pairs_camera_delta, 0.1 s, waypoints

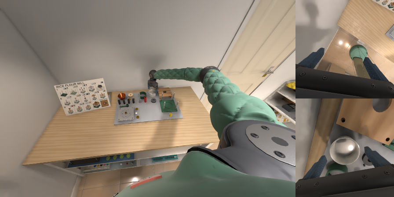R 55 -94 1130, 0 70 71, 70 51 -50, 106. L -731 22 227, 0 71 71, 90 -31 31, 110. Base. Head -26 45. Camera 812, 0 -71 -71

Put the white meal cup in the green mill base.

R: position x=-1 y=+17 z=+16 rotation rx=-0.1 ry=+0.0 rz=-0.3 | L: position x=+0 y=-1 z=+0 rotation rx=+0.0 ry=-0.1 rz=+0.0 | base forward=+0 left=+1 turn_left=+0.0 | head pan=+0.2 tilt=+0.0
